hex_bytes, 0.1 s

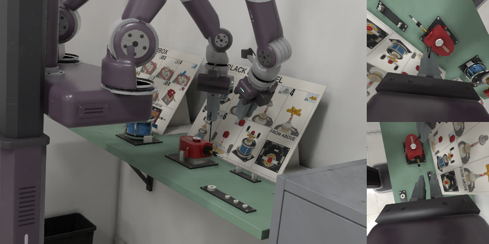R 187 320 1461, -17 79 58, 82 -22 53, 16. L 114 371 1600, 0 100 0, -93 0 36, 2. Base. Camera 511, 2 24 97, 100 -8 0

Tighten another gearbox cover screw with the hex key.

800800800800800800D417FE7FE8077F4803AA3FFF800800800
